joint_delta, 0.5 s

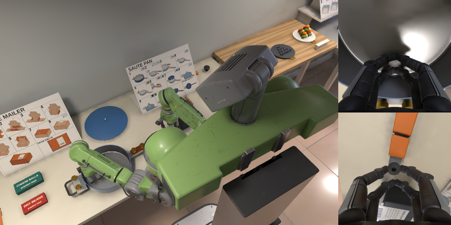R joints -24 6 36 68 124 143 129, 495 -16 893, 0 0 -100, 95 32 0, 20, tips 18 -19 146, 18 17 146, -18 6 146, -18 -5 146. L joints 33 5 31 66 134 128 106, 456 443 837, 0 0 -100, -100 -9 0, 0, tips 19 8 145, 18 -1 145, -18 -3 145, -18 6 145. Torso joints 754. Base. Camera -262 354 2041, 57 -28 -77, -48 -88 -3

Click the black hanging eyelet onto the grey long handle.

R500513461503533456533485t500513495i500480491m500482490r500517491 L498504486497513480516500t500470480i500538468m500540469r500458468 B500500500
